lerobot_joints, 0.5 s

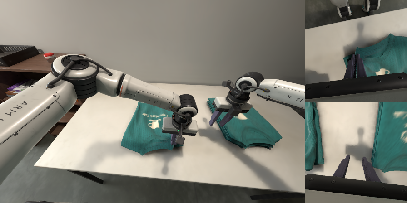R joints 87 56 -96 96 -92 82 41, 480 -311 112, 0 0 -100, -2 -100 0, 44. L joints 94 -4 -110 88 -85 70 87, 377 -82 80, 0 0 -100, 5 100 0, 4. Torso joints 401. Base. Camera 152 6 573, 71 5 -70, 7 -100 0
{"right_j1.pos": 87.5, "right_j2.pos": 56.0, "right_j3.pos": -96.3, "right_j4.pos": 95.9, "right_j5.pos": -92.4, "right_j6.pos": 81.7, "right_j7.pos": 41.3, "right_grip.pos": 34, "left_j1.pos": 94.4, "left_j2.pos": -4.3, "left_j3.pos": -110.4, "left_j4.pos": 87.8, "left_j5.pos": -84.7, "left_j6.pos": 69.5, "left_j7.pos": 87.4, "left_grip.pos": 3, "t1.pos": 400.6, "forward.pos": 0.0, "left.pos": 0.0, "turn_left.pos": 0.0}

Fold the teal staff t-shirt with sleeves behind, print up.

{"right_j1.pos": 87.5, "right_j2.pos": 55.9, "right_j3.pos": -96.3, "right_j4.pos": 95.9, "right_j5.pos": -92.4, "right_j6.pos": 81.7, "right_j7.pos": 41.3, "right_grip.pos": 35, "left_j1.pos": 100.6, "left_j2.pos": 1.6, "left_j3.pos": -105.6, "left_j4.pos": 88.2, "left_j5.pos": -80.8, "left_j6.pos": 75.2, "left_j7.pos": 73.8, "left_grip.pos": 1, "t1.pos": 400.6, "forward.pos": 0.0, "left.pos": 0.0, "turn_left.pos": 0.0}
